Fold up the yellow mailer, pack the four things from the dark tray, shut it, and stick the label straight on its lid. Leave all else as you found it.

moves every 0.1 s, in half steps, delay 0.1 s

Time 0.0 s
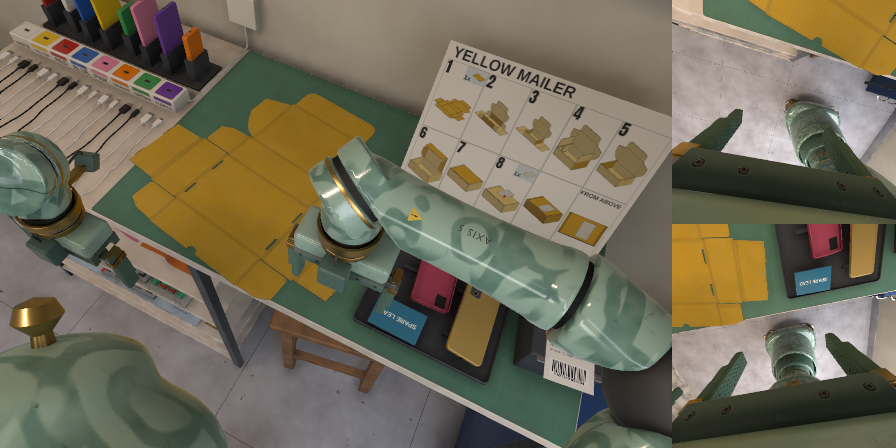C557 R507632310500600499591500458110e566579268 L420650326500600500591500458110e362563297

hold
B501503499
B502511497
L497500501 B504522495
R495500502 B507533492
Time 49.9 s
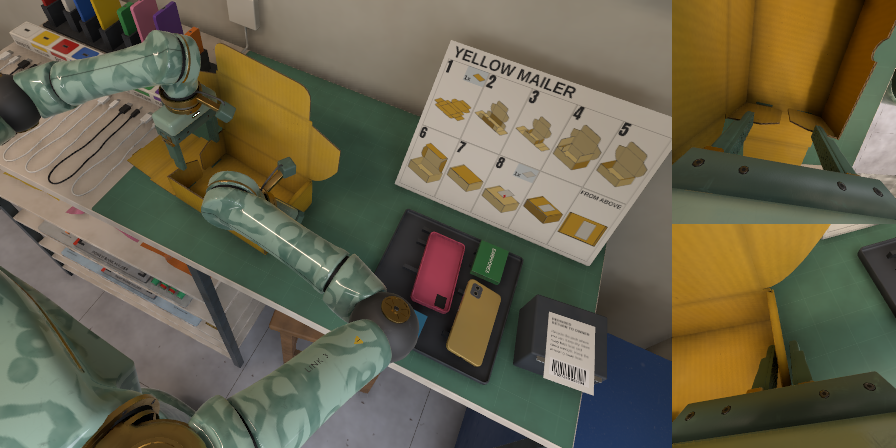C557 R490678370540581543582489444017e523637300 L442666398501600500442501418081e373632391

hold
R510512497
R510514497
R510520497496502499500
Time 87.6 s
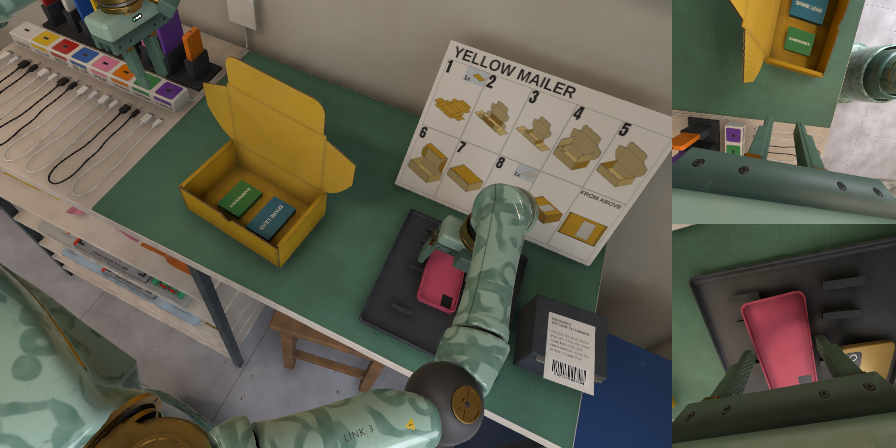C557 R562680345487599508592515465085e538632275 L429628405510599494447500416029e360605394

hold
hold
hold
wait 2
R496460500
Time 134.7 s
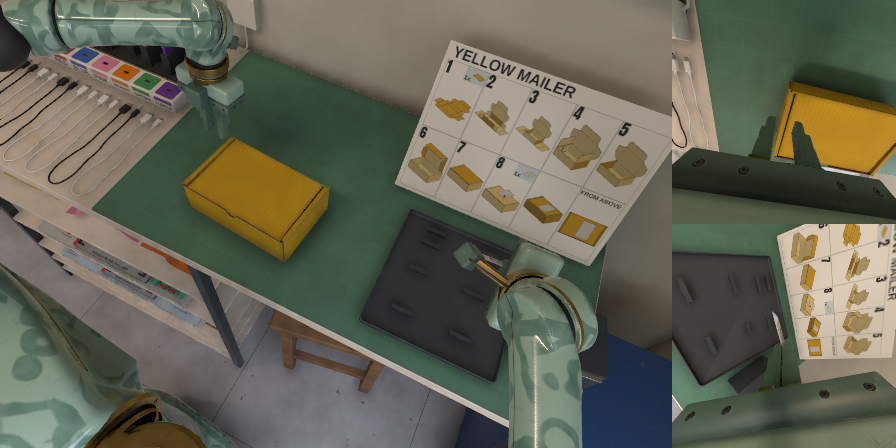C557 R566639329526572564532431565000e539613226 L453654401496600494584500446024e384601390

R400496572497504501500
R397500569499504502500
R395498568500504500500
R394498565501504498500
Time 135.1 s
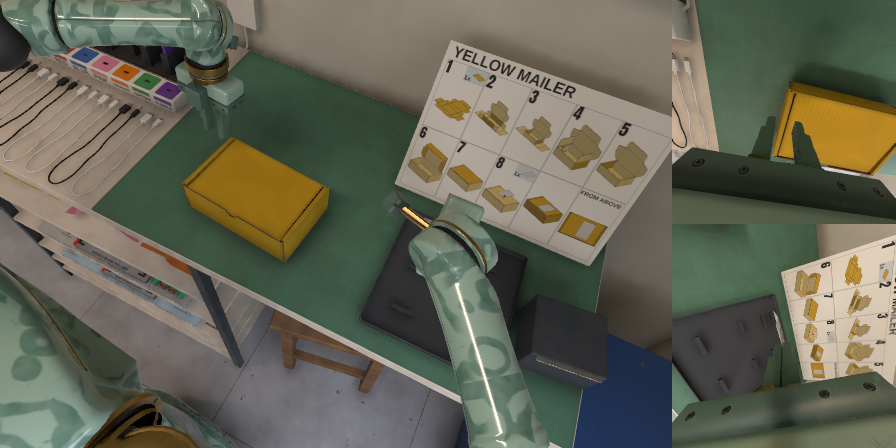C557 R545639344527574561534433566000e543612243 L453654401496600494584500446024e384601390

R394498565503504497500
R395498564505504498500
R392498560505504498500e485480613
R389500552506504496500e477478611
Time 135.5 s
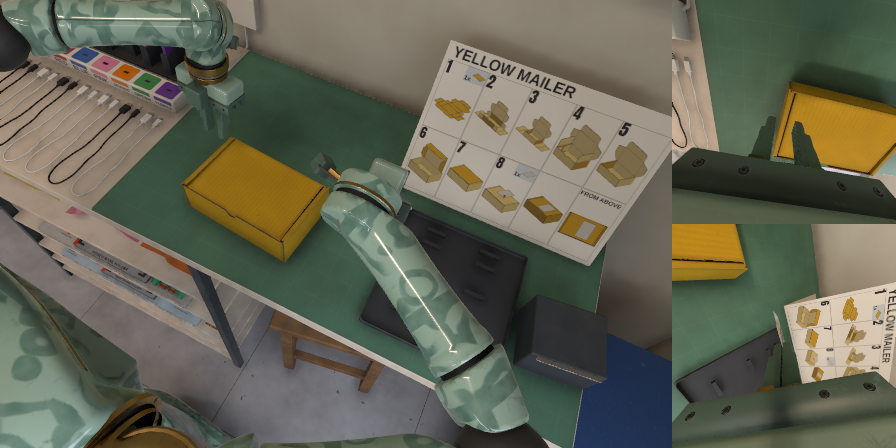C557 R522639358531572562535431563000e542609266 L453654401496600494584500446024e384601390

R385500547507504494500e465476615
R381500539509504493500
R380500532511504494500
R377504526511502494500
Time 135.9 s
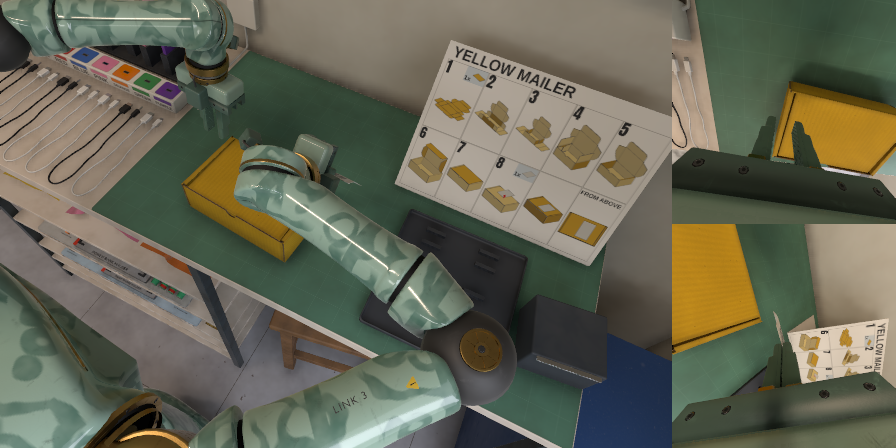C557 R498640368536567565533426558000e533604290 L453654401496600494584500446024e384601390

R381504523511502494500
R390510521511504494500
R407518517514504493500
R437528512514504493500
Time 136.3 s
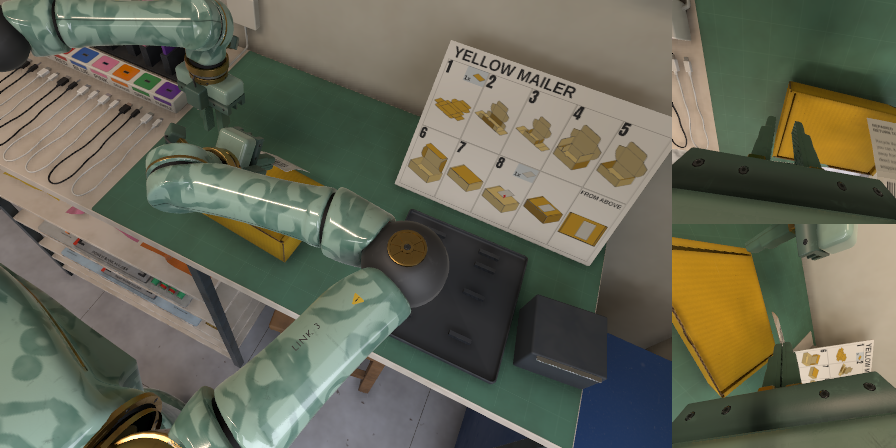C557 R474642373541560569531420551000e516599310 L453654401496600494584500446024e384601390

R467534506514502493500
R486534499
R494530493503500499500
R494528489
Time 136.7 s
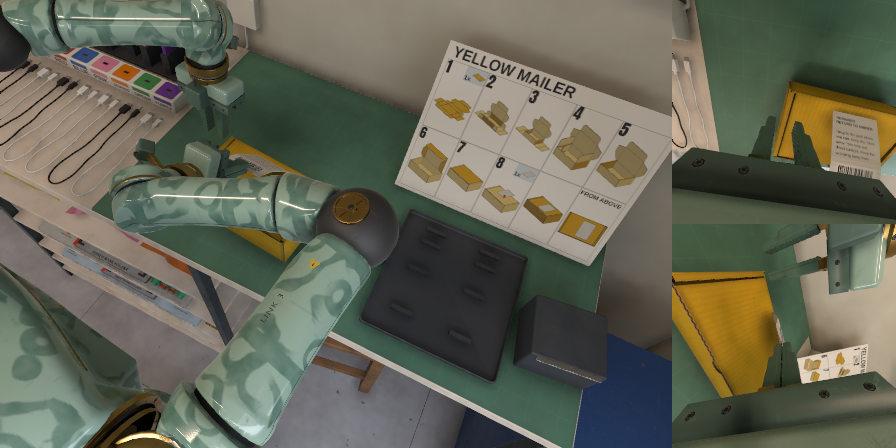C557 R467649374545553572528415545000e510602316 L453654401496600494584500446024e384601390

R491530486 L504500495
R490532483 L532504478
R491532484 L561508460
R494530487 L576510451
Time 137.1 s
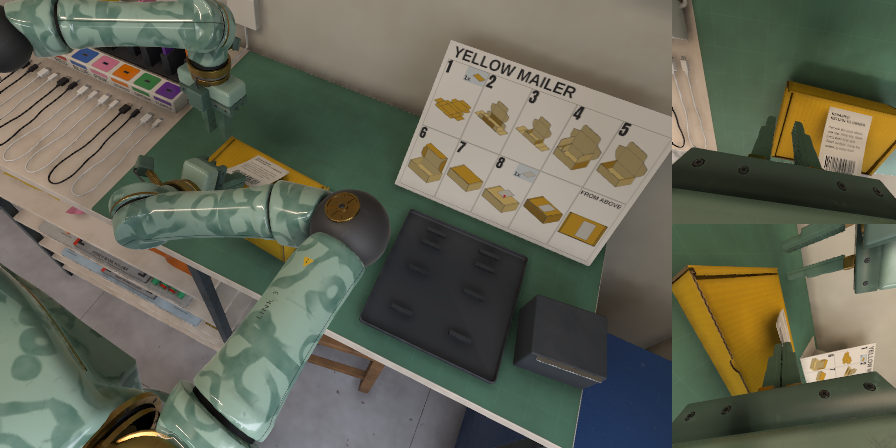C557 R466656371545553572528415545000e508605317 L457655398496600494584500446024e390601388

R495530491 L578510451
R496526494 L570512455
R498520495 L561516462
R499510497 L541526473
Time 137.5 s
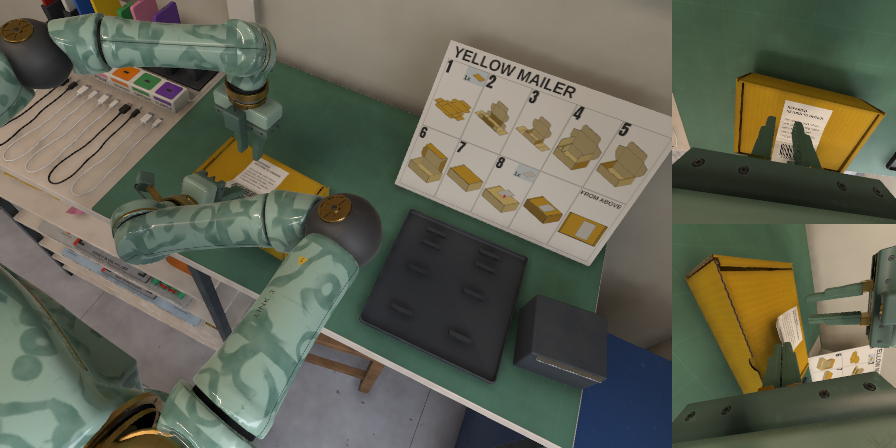C557 R465662370545553572528415545000e507609318 L472658388496600494584501446024e405603381

L521536485
L507530494
L503520499
L500514500
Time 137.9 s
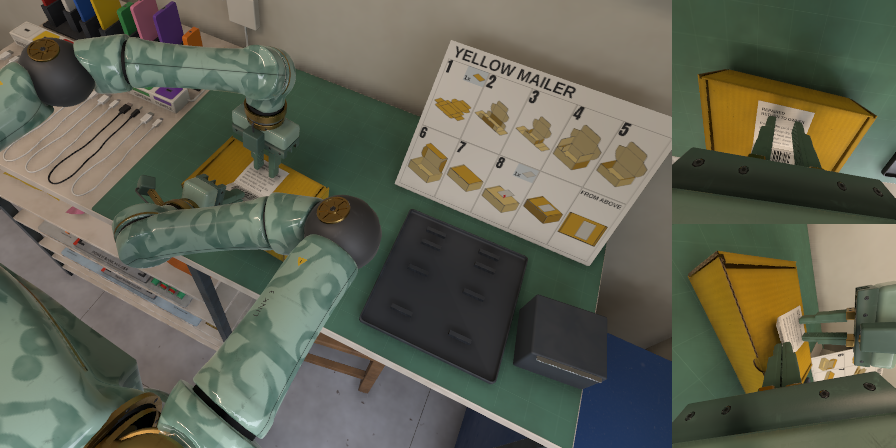C557 R465663370545553572528415545000e507609318 L477664386496600494584500447024e407607380

L498514499
L498512499
hold
L498512499
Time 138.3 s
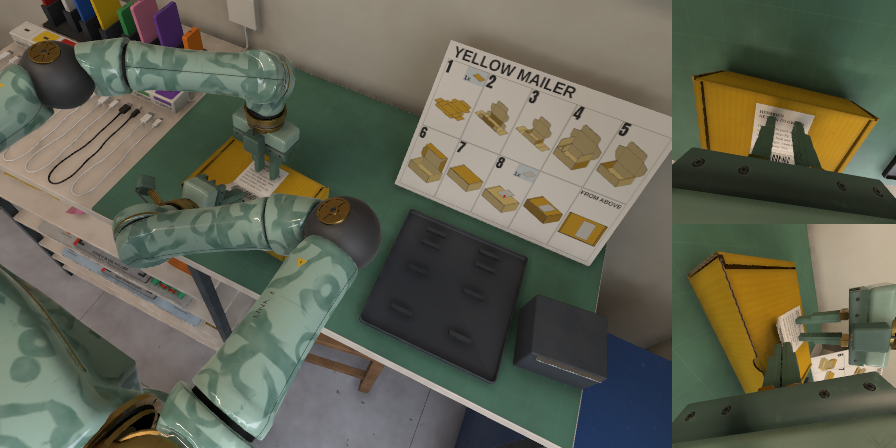C557 R465662370545553572528415544000e507609318 L477665386497600494585500447024e407607380

hold
R498498499498500499514
R500496500498500499509
R500492500
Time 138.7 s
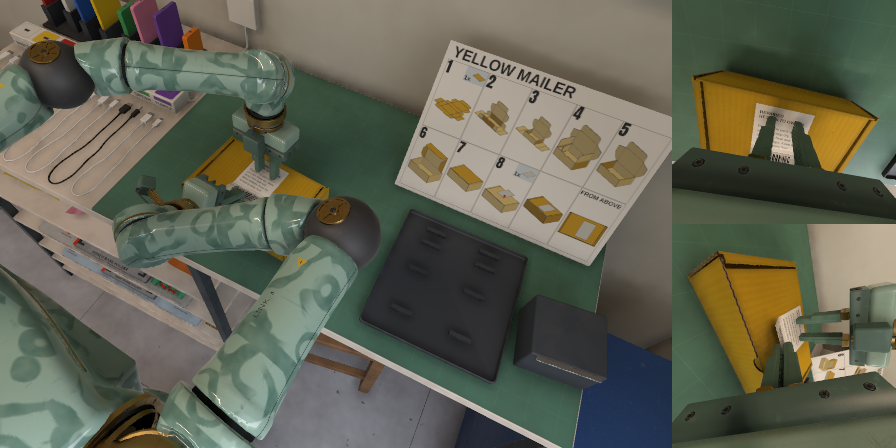C557 R465663370545553572528415545014e507609318 L477665386497600494584499447024e407607380

R501494503
R500496500
R497492492
R490486483
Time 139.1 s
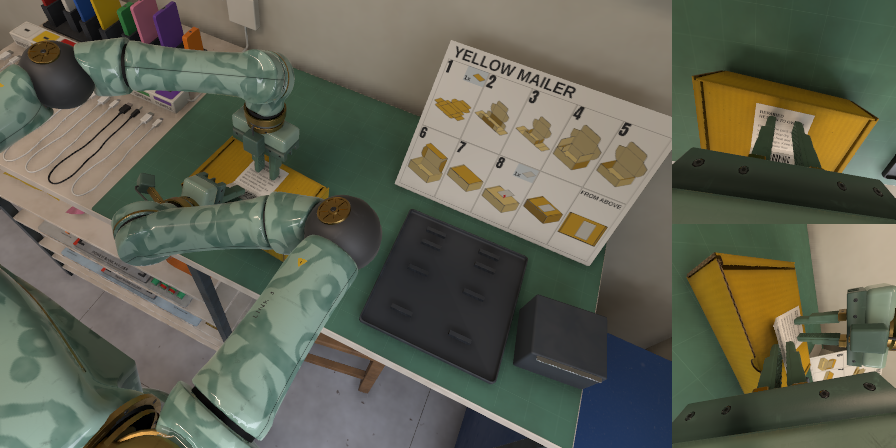C557 R465661369545553572528415545008e507608318 L477665386497600494585499447024e407607380

R487484480
R486484481
R492490488
hold
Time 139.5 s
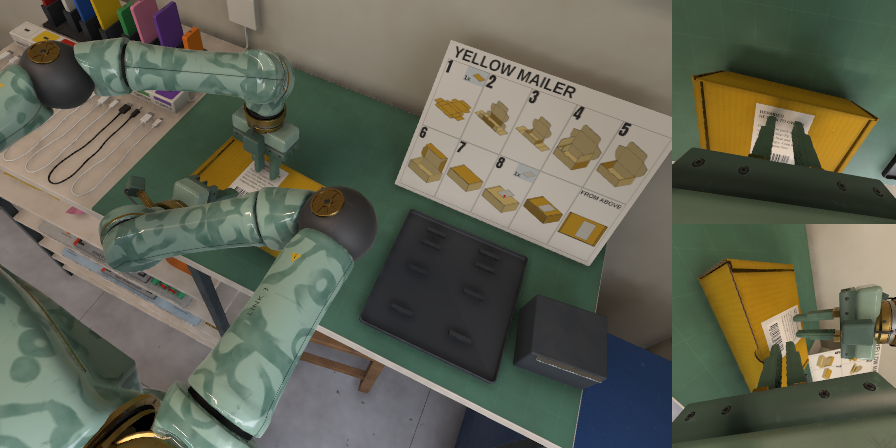C557 R462658365545553572528415545008e505604319 L477665386497600494585499447024e407607380

hold
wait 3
R501500503
hold
hold
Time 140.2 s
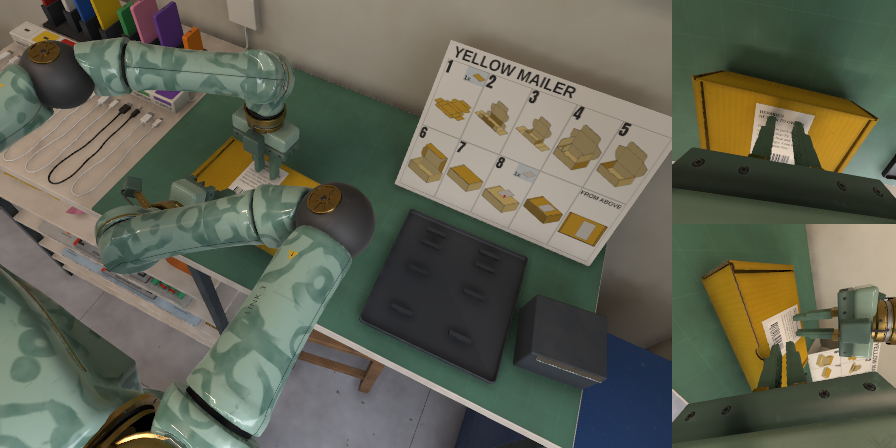C557 R462658365545553572528415545008e505604319 L477665386497600494585499447024e407607380

R502500501
hold
R507498499499500502510
R539492488487502510500
R576484477472502517511 L498510499
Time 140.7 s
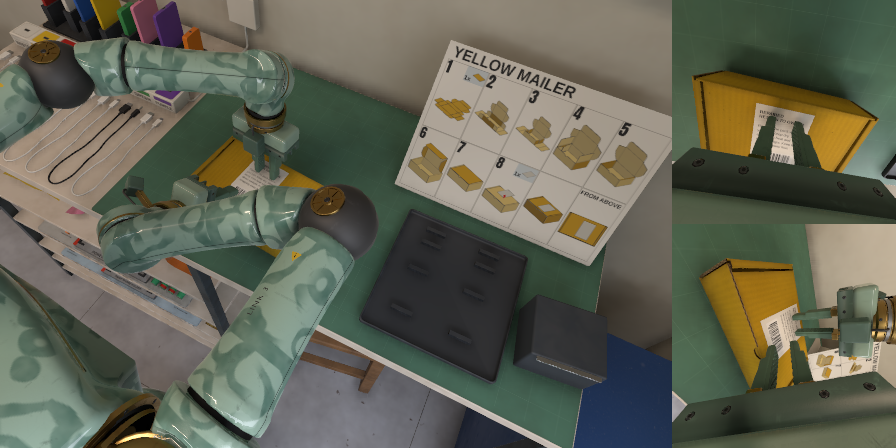C557 R465658364544557570531418548018e509604316 L477665386497600494585499447024e407607380

R598482470466500521500 L496496494
R599484473465500523510 L492482488
R597486474466500521500 L484480476
R597484474466500521511e565512401 L475488464
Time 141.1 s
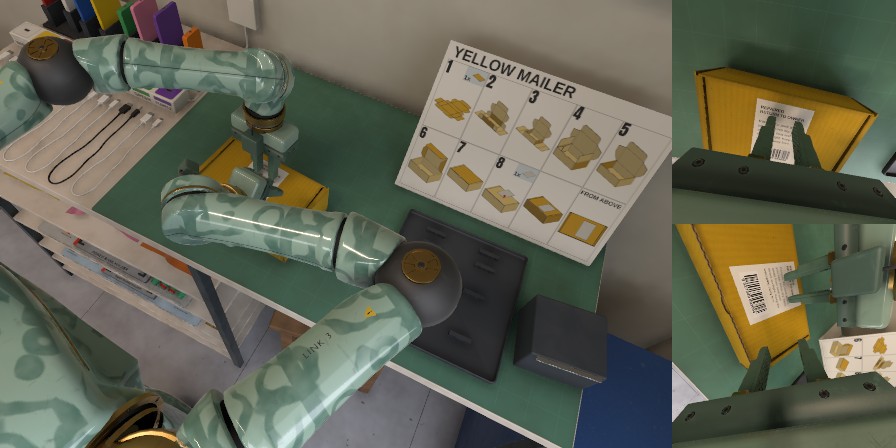C557 R486654359533579552542438566039e531605295 L475663383496600494584500446024e405605381

R596484469466500521500 L477504465
R595482467466500521510 L483514474
R592478464466500521500 L491520486
R582478462467500519500 L495520496
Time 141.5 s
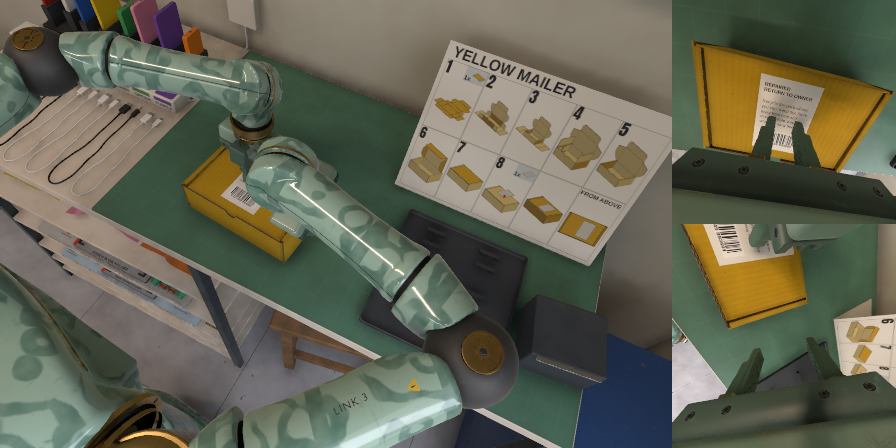C557 R506650352519593531550464579060e539605277 L472665378496600495584500446024e402605383

R551486475478500513500 L498514499
R519496490 L498508499
L495494496
L491482490
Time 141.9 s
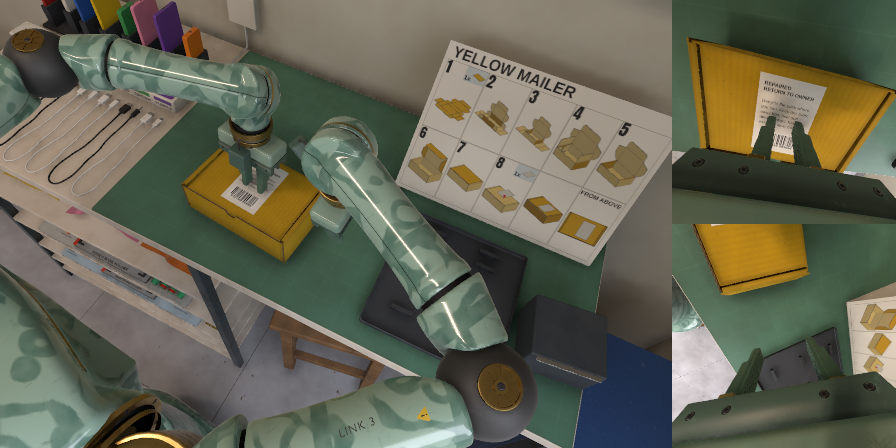C557 R513648349513597522552475582060e540604273 L472665377496600494585500447024e401605384

L484480474
L478488463
L479502466
L483512474
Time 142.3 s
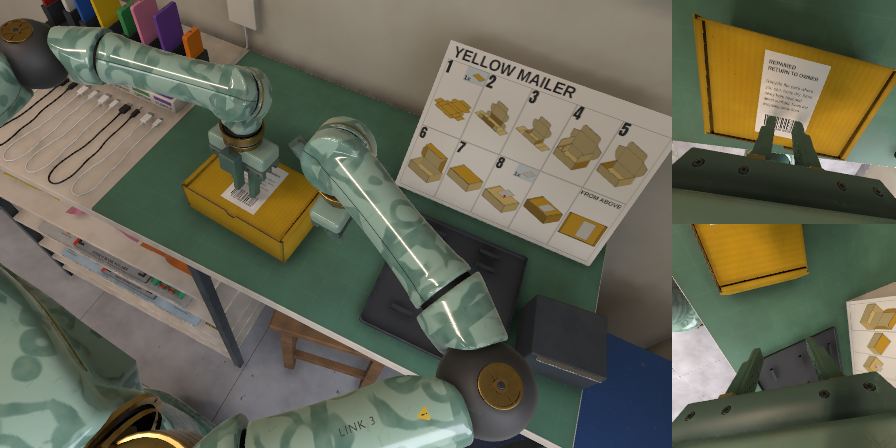C557 R512648349514597522552474582060e540604274 L468663371496600495584500446024e399602385

L491520486
R500498500 L496520494
L498514499
hold
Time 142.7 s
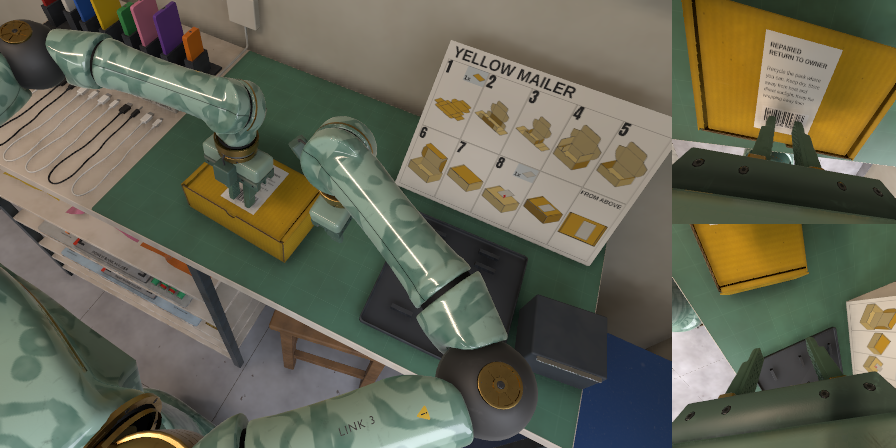C557 R512648349514597522552474582060e540604274 L467665369497600494585500447024e398603385

hold
L495474502501500496506
L488444508505500493512
L473434519506500491500
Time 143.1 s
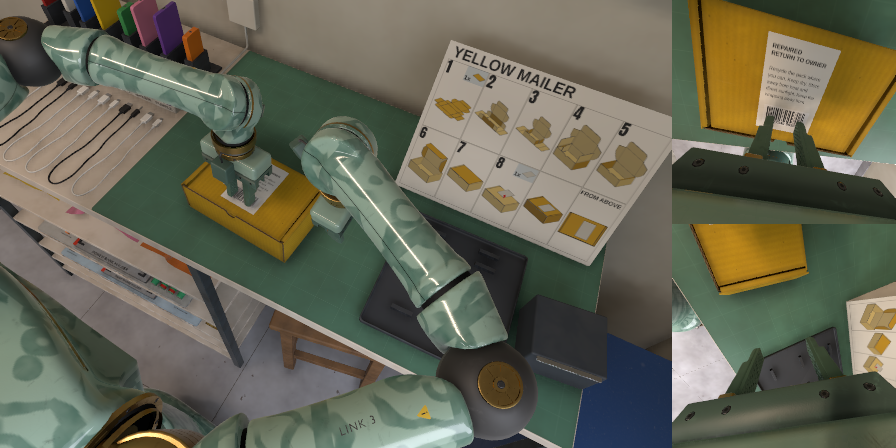C557 R513648349514597522552474582060e540604274 L466660370499600496585498447036e395600386

L455448527505500493506
L436466541505500493500
L424480551505500493506
L415486557505502493500
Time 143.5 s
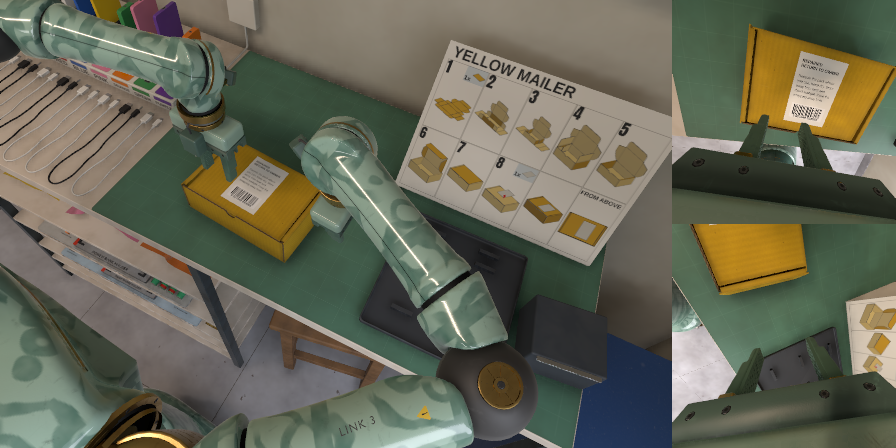C557 R513648349514597522552474582060e540604274 L453652379506600500584495446048e379596391

L414486558505502493506
L414486558507500494500
L414486558507500492506
L415488557506500491500
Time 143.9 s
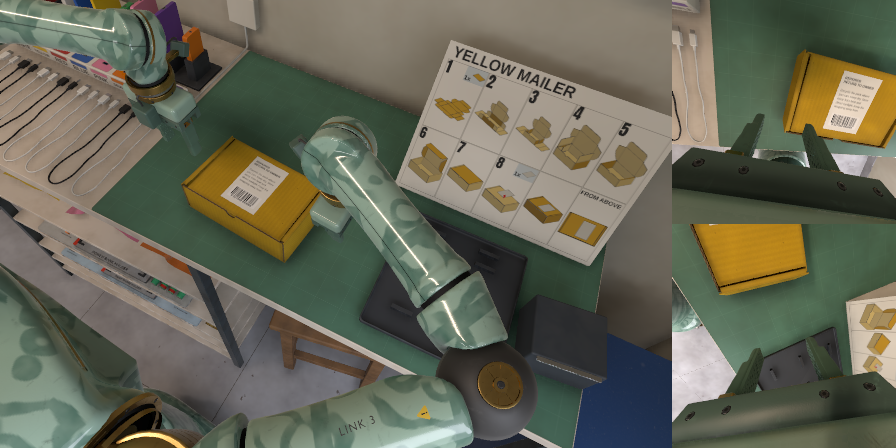C557 R513648349514597522552474582060e540604274 L435649391512599505584493446060e357597393

L420488554505500493500
L448492533
hold
R501500498 L500500500
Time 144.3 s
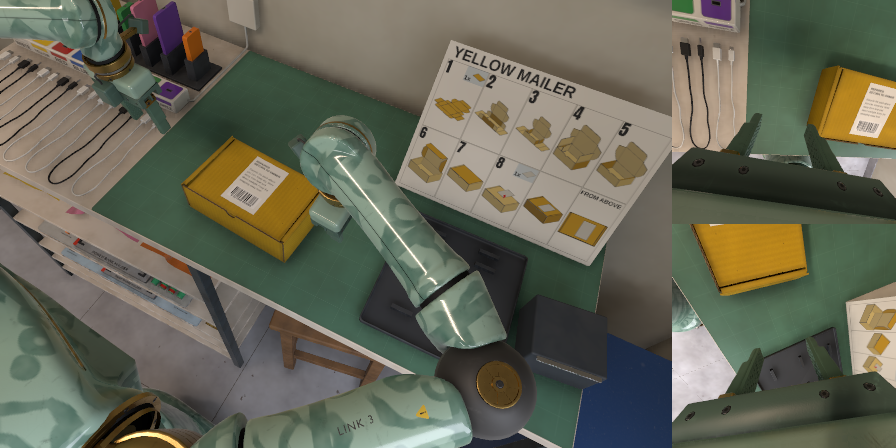C557 R512648349514597522552474582060e540604274 L424648399515599507583491445060e344600391

L500500500
hold
hold
hold
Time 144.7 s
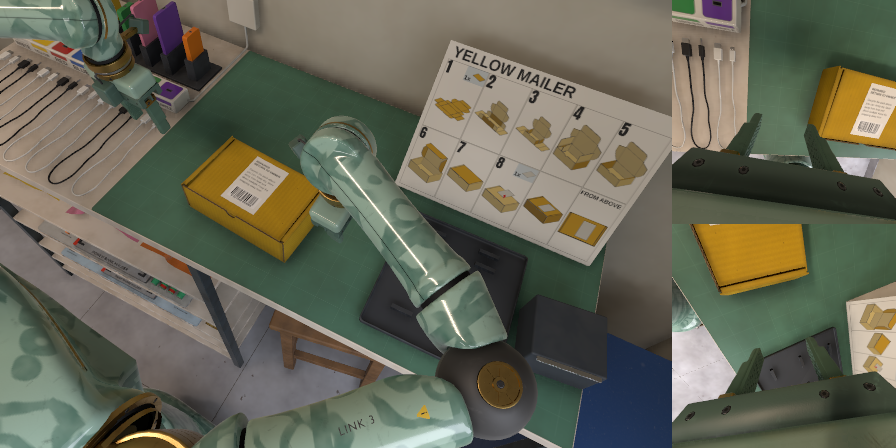C557 R512648349514597522552474582060e540604274 L424648399515599507583491445060e344600391

hold
hold
hold
hold
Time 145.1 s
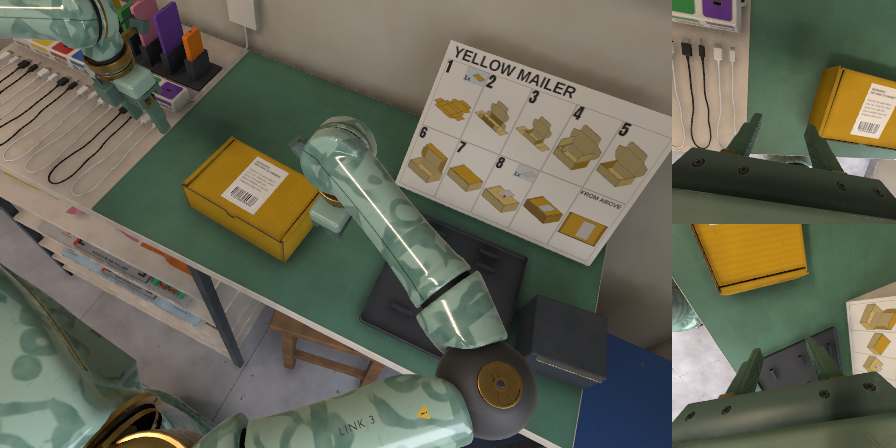C557 R512648349514597522552474582060e540604274 L424648399515599507583491445060e344600391

hold
hold
hold
hold
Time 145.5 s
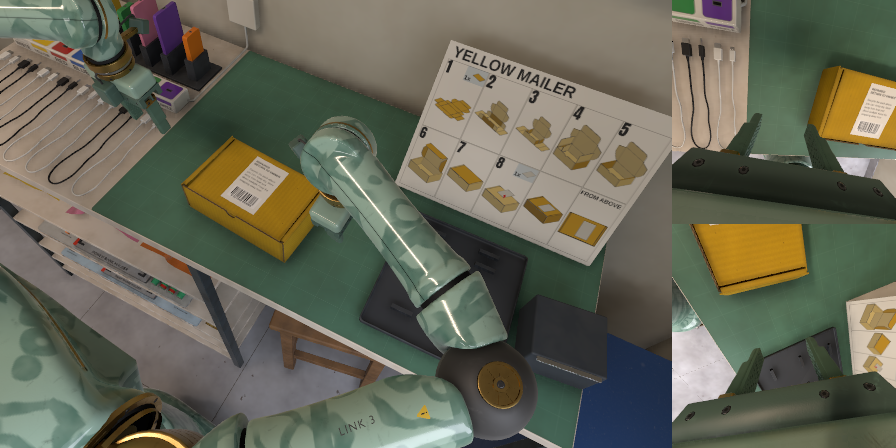C557 R512648349514597522552474582060e540604274 L424648399515599507583491445060e344600391

done
